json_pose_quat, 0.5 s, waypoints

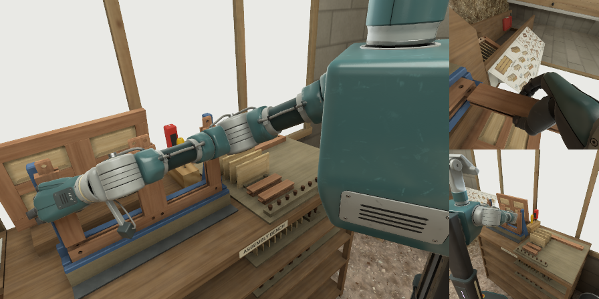R 648 171 226, 82 -31 -48, 37 93 3, 37, tips 16 20 124, 23 72 125, 8 72 125, -10 43 56, -22 42 51. Base. Camera 69 388 567, 47 -77 -43, -87 -49 -8
{"arm": {"position": [0.648, 0.171, 0.226], "rotation": [0.505, 0.168, 0.843, -0.082], "gripper": 0.037, "thumb": [0.016, 0.020, 0.124], "index": [0.023, 0.072, 0.125], "middle": [0.008, 0.072, 0.125], "ring": [-0.010, 0.043, 0.056], "little": [-0.022, 0.042, 0.051]}, "base": [0.000, 0.000, 0.000]}

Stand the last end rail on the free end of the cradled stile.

{"arm": {"position": [0.649, 0.170, 0.220], "rotation": [0.499, 0.170, 0.846, -0.079], "gripper": 0.022, "thumb": [0.021, 0.065, 0.106], "index": [0.021, 0.046, 0.117], "middle": [0.005, 0.049, 0.116], "little": [-0.021, 0.042, 0.051]}}
